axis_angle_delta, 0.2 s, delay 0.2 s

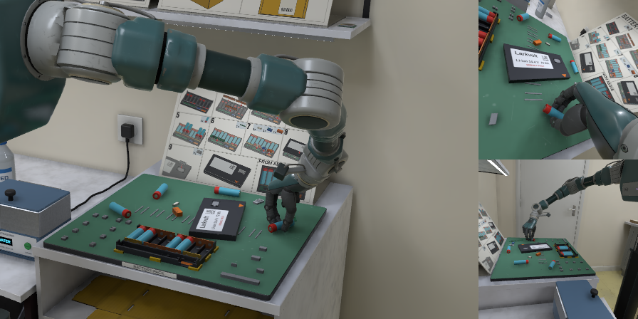R 541 -321 27, 0 0 -100, 52 86 0, 13, tips 15 32 124, 24 59 126, 6 60 125, -9 40 59, -21 39 53. Base. Camera -780 -726 677, 88 34 -34, 37 -93 4

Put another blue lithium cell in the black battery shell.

position: -0.7 0.3 3.0; rotation: -0.10 -0.32 0.94 1.0; gripper: 0.0; thumb: 0.1 1.4 -0.5; index: -0.2 -0.8 -0.3; middle: 0.0 -0.5 -0.2; ring: -0.1 0.2 -0.2; little: 0.0 0.1 -0.1
base: 0.0 0.0 0.0
